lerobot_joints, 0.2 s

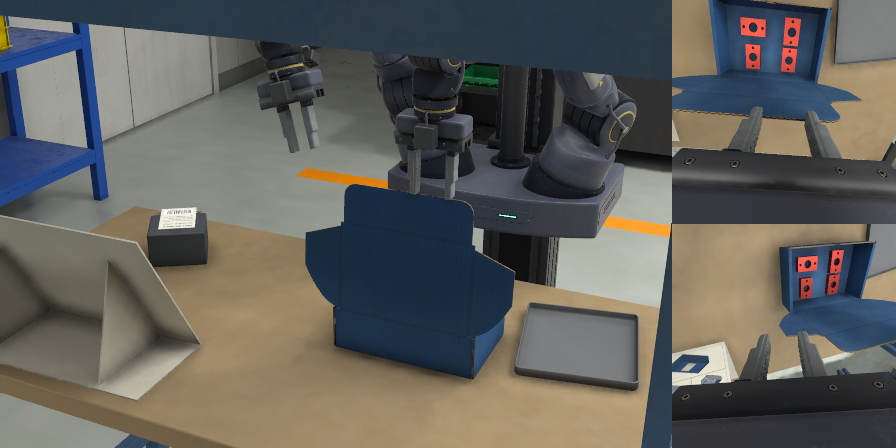R joints -4 25 -5 77 0 70 -3, 539 -212 337, 14 31 -94, -4 95 30, 30. L joints -25 55 -11 42 -11 90 19, 609 59 320, 1 0 -100, 0 100 0, 48. Torso joints 565. Base. Camera 1926 562 860, -82 -42 -39, -45 89 -1
{"right_j1.pos": -4.2, "right_j2.pos": 24.6, "right_j3.pos": -4.9, "right_j4.pos": 77.1, "right_j5.pos": 0.0, "right_j6.pos": 70.4, "right_j7.pos": -2.9, "right_grip.pos": 28, "left_j1.pos": -25.0, "left_j2.pos": 54.5, "left_j3.pos": -10.5, "left_j4.pos": 41.6, "left_j5.pos": -10.6, "left_j6.pos": 90.2, "left_j7.pos": 19.0, "left_grip.pos": 43, "t1.pos": 564.7, "forward.pos": 0.0, "left.pos": 0.0, "turn_left.pos": 0.0}

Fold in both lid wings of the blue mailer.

{"right_j1.pos": -4.2, "right_j2.pos": 24.9, "right_j3.pos": -4.9, "right_j4.pos": 76.6, "right_j5.pos": 0.0, "right_j6.pos": 70.7, "right_j7.pos": -2.9, "right_grip.pos": 28, "left_j1.pos": -27.8, "left_j2.pos": 46.8, "left_j3.pos": -11.5, "left_j4.pos": 59.8, "left_j5.pos": -12.3, "left_j6.pos": 77.4, "left_j7.pos": 22.3, "left_grip.pos": 43, "t1.pos": 563.8, "forward.pos": -0.1, "left.pos": -0.2, "turn_left.pos": 0.0}
